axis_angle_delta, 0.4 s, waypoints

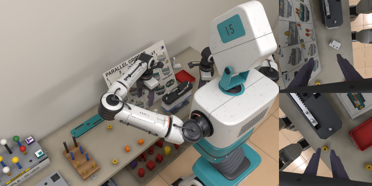R 333 -174 912, 0 0 -100, 76 -65 0, 30. L 405 169 1003, 0 -1 -100, -100 -8 0, 72. Base. Camera -320 746 2070, 54 -40 -74, -60 -80 0

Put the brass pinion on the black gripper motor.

right position: 0.0 0.1 -0.8; rotation: 0.84 0.53 0.09 0.2
left position: 2.0 12.4 -1.6; rotation: 0.91 -0.34 0.25 0.4
base: 0.0 0.0 0.0
